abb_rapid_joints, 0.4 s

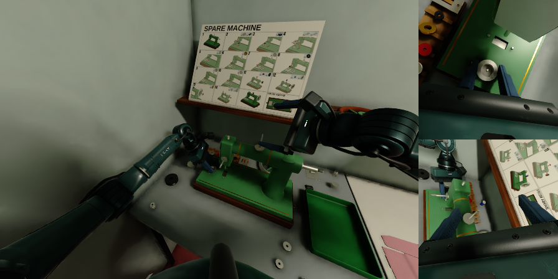R joints 57 62 -42 134 -125 57 -15, 479 -148 1139, 77 50 -40, 60 -34 72, 110. L joints 52 12 -40 64 -111 87 -64, 552 26 874, -6 -57 -82, -99 10 0, 37. Torso joints 401. Base. Head 4 36. Camera 116 6 1344, 80 6 -59, 7 -100 0
T_ROB_R: MoveAbsJ [57.0,61.9,-41.9,134.1,-124.8,56.9,-15.3], vmax, fine, tool0;
T_ROB_R: g_MoveTo 110.0;
T_ROB_L: MoveAbsJ [51.6,11.5,-39.8,64.3,-110.9,87.1,-63.9], vmax, fine, tool0;
T_ROB_L: g_MoveTo 36.7;
Set_torso [401.3];
Set_base [0.0,0.0,0.0];
Set_head [4.1,36.3];

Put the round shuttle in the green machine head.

T_ROB_L: MoveAbsJ [51.5,11.5,-39.9,64.2,-110.9,86.9,-64.1], vmax, fine, tool0;
T_ROB_L: g_MoveTo 28.8;
